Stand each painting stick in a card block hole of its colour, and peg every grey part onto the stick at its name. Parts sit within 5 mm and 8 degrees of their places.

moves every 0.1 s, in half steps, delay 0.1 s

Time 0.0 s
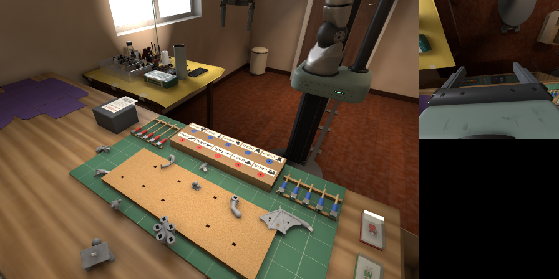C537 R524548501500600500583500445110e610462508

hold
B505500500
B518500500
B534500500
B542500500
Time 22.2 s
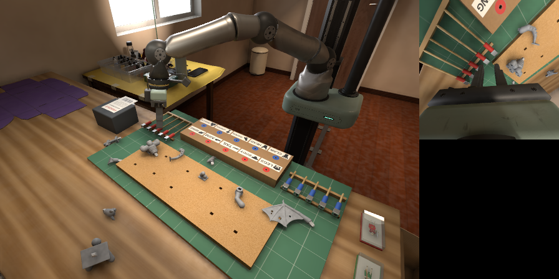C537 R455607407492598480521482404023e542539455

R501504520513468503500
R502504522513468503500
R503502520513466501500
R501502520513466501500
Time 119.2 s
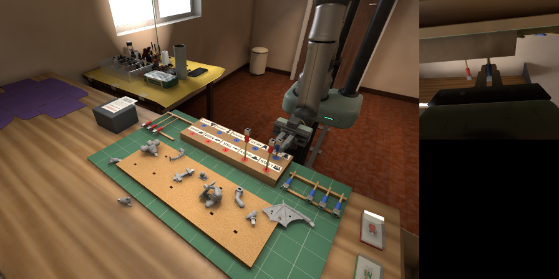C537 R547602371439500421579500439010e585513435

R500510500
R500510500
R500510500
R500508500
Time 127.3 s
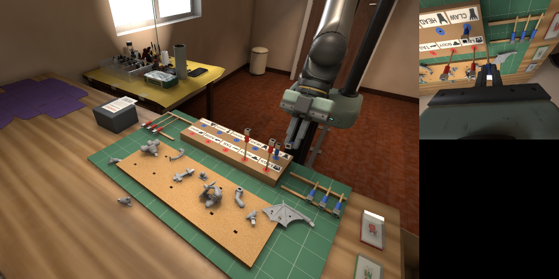C537 R549587357472586458578495438011e599495452

R487460514468500510500
R489462515468500512500
R489464515466502513500
R486468518466504513500
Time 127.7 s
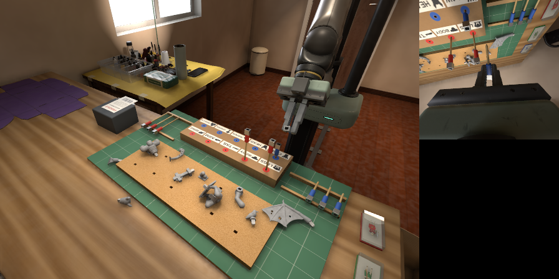C537 R547578360465570438579486440011e602489464

R486472518469504514500
R486478520469504514500
R485482522469504516500
R484490525469506518500
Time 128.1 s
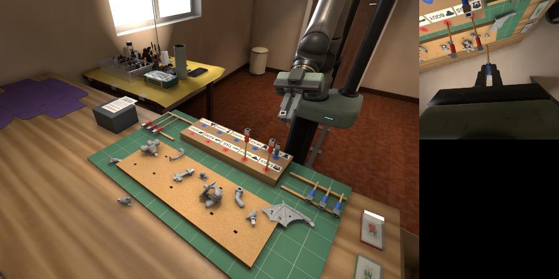C537 R544572365457549424579480442011e606487469

R484496525469510518500
R482506527472512519500
R481514530477512522500
R483522529479514524500
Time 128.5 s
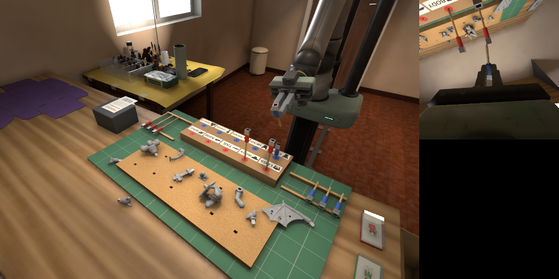C537 R540572371446525420578479441011e606488467

R483530531482516527500
R482542534487518528500e468540423
R481552532493518529500
R485562529497518528500
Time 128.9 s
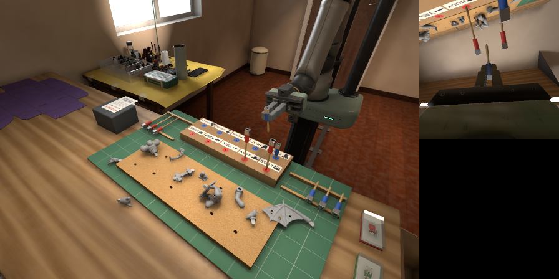C537 R536580378433504426573487433011e600494453

R490566525498514525500
R490558519501510518500
R494548510501506510500
R499532504
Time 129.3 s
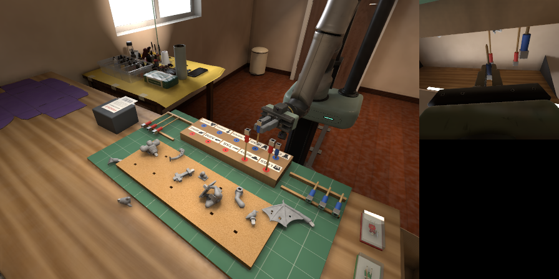C537 R534593383427493432568499427011e594508435

R500518500500502502500
hold
hold
hold
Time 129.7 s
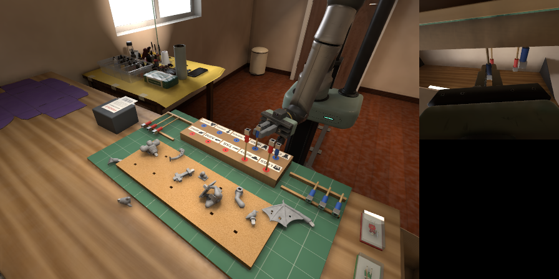C537 R534597383426492433567500426011e592513430

hold
R498500500
R498502499
R498504499
R498508499
R498510500
